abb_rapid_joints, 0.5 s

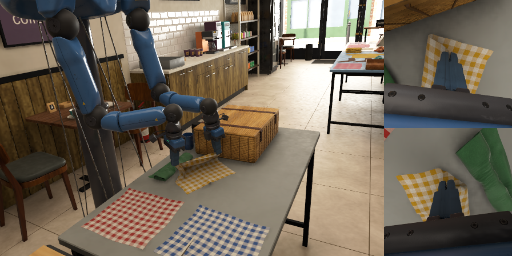R joints -22 4 94 5 -103 -40, 408 -64 897, -11 5 -99, -88 46 12, 2. L joints -14 12 81 -9 -90 -103, 511 139 878, 8 14 -99, 89 -46 0, 2. Torso joints 806. Base. Camera 1058 -974 1451, -49 80 -34, 87 49 -7
T_ROB_R: MoveAbsJ [-21.5,3.7,94.5,5.4,-103.0,-39.6], vmax, fine, tool0;
T_ROB_R: g_MoveTo 1.6;
T_ROB_L: MoveAbsJ [-14.5,11.5,81.0,-8.6,-90.2,-103.2], vmax, fine, tool0;
T_ROB_L: g_MoveTo 2.3;
Set_torso [805.7];
Set_base [0.0,0.0,0.0];

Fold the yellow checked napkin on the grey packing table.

T_ROB_R: MoveAbsJ [-16.1,9.5,83.3,8.7,-102.4,-45.6], vmax, fine, tool0;
T_ROB_R: g_MoveTo 0.0;
T_ROB_L: MoveAbsJ [-17.1,14.1,74.1,-13.0,-85.5,-99.0], vmax, fine, tool0;
T_ROB_L: g_MoveTo 5.3;
Set_base [-0.1,0.1,0.0];
